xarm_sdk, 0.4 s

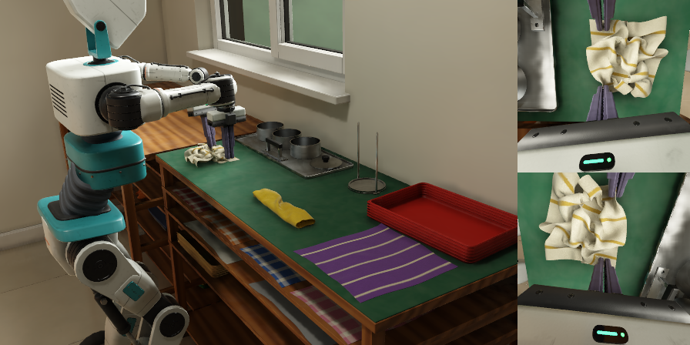R 501 80 21, 0 0 -100, 100 -3 0, 4. L 505 227 22, 2 -20 -98, -99 -11 0, 2. Base. Camera -401 -1705 702, 46 81 -35, 86 -51 -5
right.set_servo_cartesian([501.4, 79.8, 20.8, 180.0, 0.2, 88.3])
right.set_gripper_position(27)
left.set_servo_cartesian([505.2, 227.1, 22.5, 179.7, -11.7, -83.6])
left.set_gripper_position(13)
base.move(0.0, 0.0, 0.0)

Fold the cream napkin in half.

right.set_servo_cartesian([514.8, 79.9, 22.9, 181.3, 0.4, 88.3])
right.set_gripper_position(186)
left.set_servo_cartesian([505.2, 227.2, 22.2, 179.7, -11.7, -83.6])
left.set_gripper_position(0)
base.move(0.1, 0.0, 0.0)
